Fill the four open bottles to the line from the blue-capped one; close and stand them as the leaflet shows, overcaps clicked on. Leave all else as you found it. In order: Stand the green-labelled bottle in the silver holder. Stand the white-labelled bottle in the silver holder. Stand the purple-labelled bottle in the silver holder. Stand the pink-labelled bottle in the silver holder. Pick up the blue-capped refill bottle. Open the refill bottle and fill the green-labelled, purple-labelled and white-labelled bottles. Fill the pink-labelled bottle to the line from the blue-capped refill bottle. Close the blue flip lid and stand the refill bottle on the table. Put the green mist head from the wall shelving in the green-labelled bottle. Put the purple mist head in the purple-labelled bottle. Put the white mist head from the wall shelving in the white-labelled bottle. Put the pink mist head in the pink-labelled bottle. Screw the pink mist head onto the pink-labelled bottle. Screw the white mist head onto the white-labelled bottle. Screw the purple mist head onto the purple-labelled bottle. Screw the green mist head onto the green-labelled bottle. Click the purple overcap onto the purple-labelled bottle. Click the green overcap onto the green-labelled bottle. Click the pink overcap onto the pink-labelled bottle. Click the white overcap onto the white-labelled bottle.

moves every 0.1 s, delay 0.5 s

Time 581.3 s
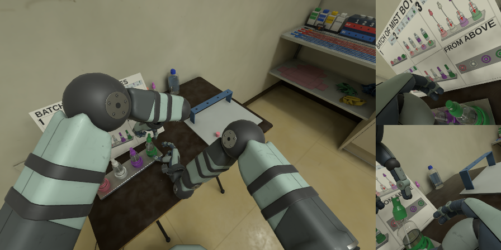C548 R465647349415524548549500587051t513507604i520571605m505571605r492534555e527574305 L457630353500600500597500476048t513491605i520430606m505431605r492466555e463541299 E500548

Rt500497500i500501500m500501500r500500501e500502500 Lt500498500i500502500
Ri500501500m500501500 Lt501489498i499506499m500506499r500500499
Lt500499500i500501500m501500500r500501500
Lt500502500i500498500m500500501
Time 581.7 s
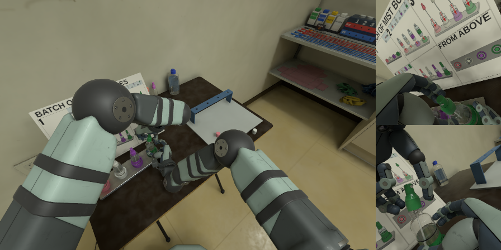C548 R457650354416524548549500587042t513513604i520567605m505567605r492534555e524580304 L457635353500600500597500476036t513485604i520437606m505436605r492466555e464544300 E500548

Lt499506501m500498501
Rt500501500
hold
hold
